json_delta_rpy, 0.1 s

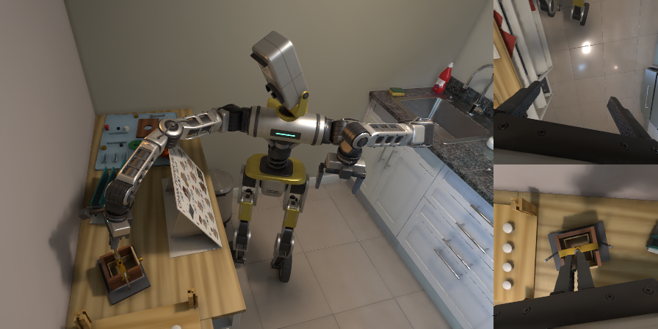R 596 -501 183, 17 -20 -97, -76 -65 0, 7. L 364 175 344, 0 0 -100, 0 100 0, 110. Base. Camera 1124 -86 1047, -75 -4 -66, -12 99 8

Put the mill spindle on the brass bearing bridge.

{"right": {"position": {"x": -0.3, "y": 0.3, "z": -1.7}, "grip": 0.00}}
